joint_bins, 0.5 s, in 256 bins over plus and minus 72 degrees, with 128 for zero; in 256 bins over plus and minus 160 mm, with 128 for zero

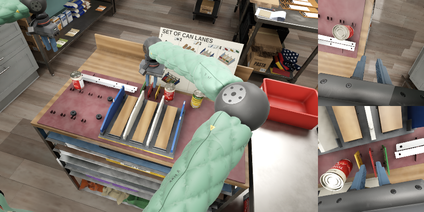R joints 120 13 -121 84 -56 73 44, 836 65 85, -1 0 -100, -23 97 0, 26. L joints 139 70 -125 103 -73 98 42, 687 533 195, 0 0 -100, -23 97 0, 26. Torso joints 527. Camera 191 -282 756, 60 27 -75, 48 -87 7

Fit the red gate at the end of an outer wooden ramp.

127 127 128 126 128 128 128 60 128 128 128 128 128 128 128 60 128
